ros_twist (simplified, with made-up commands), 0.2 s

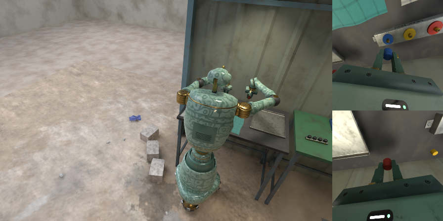R 621 -314 147, 30 -1 -95, 0 100 -1, 22. L 603 -83 137, 17 -11 -98, 57 82 1, 23. Base. Camera -1245 -91 1206, 75 27 -60, 35 -94 2

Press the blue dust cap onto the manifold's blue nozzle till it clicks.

right_twist: {linear: {x: 0.000, y: 0.000, z: 0.000}, angular: {x: 0.00, y: 0.00, z: 0.00}}
right_gripper: {position: 0.000}
left_twist: {linear: {x: 0.000, y: 0.000, z: 0.000}, angular: {x: 0.00, y: 0.00, z: 0.00}}
left_gripper: {position: 0.000}
cmd_vel: {linear: {x: 0.000, y: 0.000}, angular: {z: 0.00}}
